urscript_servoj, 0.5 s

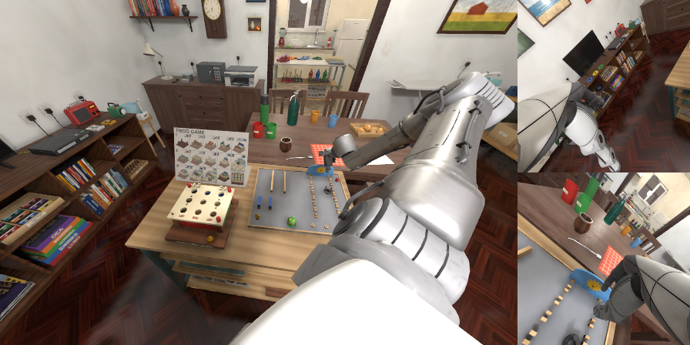R joints 15 105 -75 96 24 -23 112, 391 -787 130, -6 -5 -100, 67 -74 0, 17, tips 15 27 134, 17 74 136, 6 47 80, -11 44 71. L joints 119 128 -87 132 -86 84 -137, 353 418 493, -1 0 -100, -97 -26 1, 104, tips 9 10 133, 25 -112 135, 6 -113 135, -11 -113 131. Torso joints 793. Base. Head -42 42. Camera 114 -57 719, 55 -50 -67, -67 -74 0
servoj([0.2661, 1.8363, -1.3007, 1.6677, 0.4128, -0.4001, 1.9631]) # right
rq_move(213) # right
set_thumb([0.015, 0.027, 0.134]) # right
set_index([0.017, 0.074, 0.136]) # right
set_middle([0.006, 0.047, 0.080]) # right
set_ring([-0.011, 0.044, 0.071]) # right
servoj([2.0783, 2.2425, -1.5223, 2.3107, -1.4940, 1.4696, -2.3951]) # left
rq_move(0) # left
set_thumb([0.009, 0.010, 0.133]) # left
set_index([0.025, -0.112, 0.135]) # left
set_middle([0.006, -0.113, 0.135]) # left
set_ring([-0.011, -0.113, 0.131]) # left
set_torso([0.793])
set_base([0.000, 0.000, 0.0000])
set_head([-0.7333, 0.7345])

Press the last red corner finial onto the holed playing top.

servoj([0.0259, 1.6951, -1.1825, 1.2940, 0.1441, -0.1334, 2.1886]) # right
rq_move(214) # right
set_index([0.016, 0.074, 0.135]) # right
set_ring([-0.011, 0.043, 0.072]) # right
servoj([2.0778, 2.2415, -1.5227, 2.3104, -1.4950, 1.4695, -2.3949]) # left
set_base([0.000, 0.000, -0.0002])
